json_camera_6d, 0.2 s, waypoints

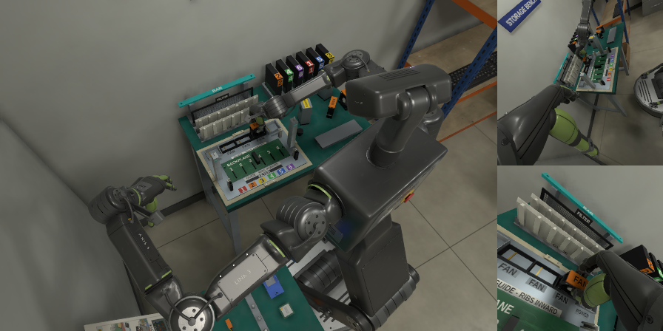R 35 -163 1390, 1 55 83, -46 -74 49, 18, tips 14 29 124, 23 62 125, 6 63 124, -10 43 56, -22 42 51. L -240 109 956, 4 52 85, -37 80 -48, 96, tips 15 12 123, 21 -106 124, 4 -106 125, -13 -107 122, -28 -104 102. Base. Camera 1136, -2 -53 -85
{"right": {"position": [0.035, -0.163, 1.390], "rotation": [-0.887, 0.390, -0.248, -0.462, -0.737, 0.493], "gripper": 0.018, "thumb": [0.014, 0.029, 0.124], "index": [0.023, 0.062, 0.125], "middle": [0.006, 0.063, 0.124], "ring": [-0.010, 0.043, 0.056], "little": [-0.022, 0.042, 0.051]}, "left": {"position": [-0.240, 0.109, 0.956], "rotation": [0.928, 0.296, -0.226, -0.370, 0.798, -0.475], "gripper": 0.096, "thumb": [0.015, 0.012, 0.123], "index": [0.021, -0.106, 0.124], "middle": [0.004, -0.106, 0.125], "ring": [-0.013, -0.107, 0.122], "little": [-0.028, -0.104, 0.102]}, "base": [0.000, 0.000, 0.000]}

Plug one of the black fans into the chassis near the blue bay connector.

{"right": {"position": [0.037, -0.154, 1.402], "rotation": [-0.887, 0.393, -0.244, -0.462, -0.733, 0.499], "gripper": 0.003, "thumb": [0.020, 0.068, 0.105], "index": [0.020, 0.041, 0.117], "middle": [0.005, 0.045, 0.116], "ring": [-0.010, 0.043, 0.056], "little": [-0.021, 0.041, 0.051]}, "left": {"position": [-0.240, 0.108, 0.956], "rotation": [0.928, 0.294, -0.228, -0.370, 0.798, -0.476], "gripper": 0.096, "thumb": [0.015, 0.012, 0.123], "index": [0.021, -0.106, 0.124], "middle": [0.004, -0.106, 0.125], "ring": [-0.013, -0.107, 0.122], "little": [-0.028, -0.104, 0.102]}, "base": [0.000, 0.000, 0.000]}
